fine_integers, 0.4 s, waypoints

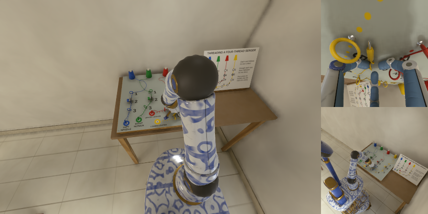R 487 -33 787, 35 -37 -86, 92 28 26, 21, tips 0 -21 132, 16 9 132, -15 9 132. Base. Head -6 51. Camera 15 143 1426, 62 -7 -78, -11 -99 0
48653,-3273,78728,16205,20413,-1000,2137,0,-2050,13236,1562,894,13239,-1505,903,13212,0,0,0,-1133,8974

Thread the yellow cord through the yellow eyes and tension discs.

47841,-2690,81842,18117,22769,-404,2099,0,-1895,13263,1516,916,13220,-1513,918,13206,-16,15,0,-1115,8973
